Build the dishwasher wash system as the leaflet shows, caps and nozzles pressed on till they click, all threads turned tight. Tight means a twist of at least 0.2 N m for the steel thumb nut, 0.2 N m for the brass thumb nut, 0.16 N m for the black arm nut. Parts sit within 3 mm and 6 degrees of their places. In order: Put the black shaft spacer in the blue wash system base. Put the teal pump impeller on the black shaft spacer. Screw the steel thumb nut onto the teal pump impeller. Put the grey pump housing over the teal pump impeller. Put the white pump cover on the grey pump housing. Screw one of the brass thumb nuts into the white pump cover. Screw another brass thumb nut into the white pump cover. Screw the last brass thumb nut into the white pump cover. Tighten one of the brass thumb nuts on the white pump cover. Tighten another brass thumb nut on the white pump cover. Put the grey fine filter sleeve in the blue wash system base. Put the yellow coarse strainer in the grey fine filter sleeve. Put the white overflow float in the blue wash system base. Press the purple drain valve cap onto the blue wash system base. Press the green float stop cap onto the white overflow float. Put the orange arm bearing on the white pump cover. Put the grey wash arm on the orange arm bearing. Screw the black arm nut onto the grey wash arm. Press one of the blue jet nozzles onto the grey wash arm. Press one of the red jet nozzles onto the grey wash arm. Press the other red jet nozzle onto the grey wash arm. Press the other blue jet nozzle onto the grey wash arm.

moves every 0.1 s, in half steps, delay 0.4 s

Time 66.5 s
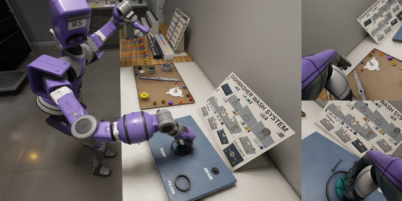C541 R536662356500600500598500521021t515527625i524562626m507565625r490541566e440618341 L488599498500600500401500510096t515512623i521394624m504394625r487393622e437585562

R501498499500512500500r500500497e498492496
R503498497500522500500t502524492i498491497m500488495
R503498497500526500500t502526490i498490496m500486494r500500497
R503498497500528500500t502529489i498488496m500485494r500500497
R505498497500530500500t503531488m499484493
R505498497499530499500r500501497
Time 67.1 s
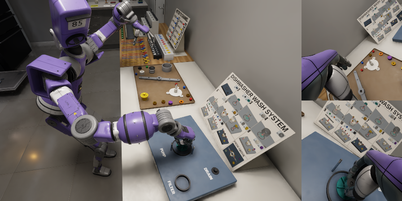C541 R536662357500600500599500515017t515530624i524561625m506563626r490541562e439617341 L488599498500600500401500510096t515512623i521394624m504394625r487393622e437585562

R504498496499530499500m499485493
R504498496500528500500
R504498496500528500500r500501499
R501498496500528500500
R501498496499530499500
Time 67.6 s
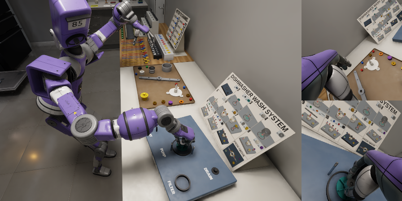C541 R537662357500600500599500490017t515529625i524560625m506562626r490541557e440617341 L488599498500600500401500510096t515512623i521394624m504394625r487393622e437585562

R503498494499530499500
R503498494500530500500e510494509
R503498494500530500500
R501498496500530500500
R501498496500530500500t508532487i498490496r500501500
